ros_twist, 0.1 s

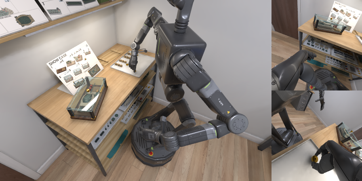R 184 -384 27, 1 3 -100, 26 97 3, 11, tips 15 28 124, 16 63 125, 7 44 65, -9 41 58, -22 41 52. L 153 257 55, -21 -72 -66, -97 9 21, 96, tips 15 12 123, 21 -106 124, 4 -106 125, -13 -107 122, -28 -104 102. Base. Camera 286 685 804, -8 -71 -70, -99 10 1

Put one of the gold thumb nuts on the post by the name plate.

right_twist: {linear: {x: 0.002, y: -0.001, z: 0.222}, angular: {x: 0.00, y: 0.00, z: 0.00}}
right_gripper: {position: 0.000}
right_thumb: {thumb_x: 0.000, thumb_y: 0.000, thumb_z: 0.000}
right_index: {index_x: 0.000, index_y: 0.000, index_z: 0.000}
right_middle: {middle_x: 0.001, middle_y: 0.010, middle_z: -0.015}
right_ring: {ring_x: -0.010, ring_y: 0.007, ring_z: -0.007}
right_little: {little_x: 0.000, little_y: 0.000, little_z: 0.000}
left_twist: {linear: {x: 0.000, y: 0.000, z: 0.000}, angular: {x: 0.00, y: 0.00, z: 0.00}}
left_gripper: {position: 0.096}
left_thumb: {thumb_x: 0.000, thumb_y: 0.000, thumb_z: 0.000}
left_index: {index_x: 0.000, index_y: 0.000, index_z: 0.000}
left_middle: {middle_x: 0.000, middle_y: 0.000, middle_z: 0.000}
left_ring: {ring_x: 0.000, ring_y: 0.000, ring_z: 0.000}
left_little: {little_x: 0.000, little_y: 0.000, little_z: 0.000}
cmd_vel: {linear: {x: 0.000, y: 0.000}, angular: {z: 0.00}}
